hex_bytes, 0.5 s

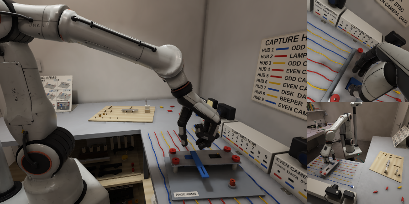R 139 281 468, -13 99 0, 99 13 8, 35, tips 21 38 177, 34 94 178, 9 94 178, -14 57 94, -31 56 84. Base. Camera 380, 0 27 96, 100 0 0

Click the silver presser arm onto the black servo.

CA958A7B77CE7BB539BE4800800800800800800800800800800800800800800800800800800
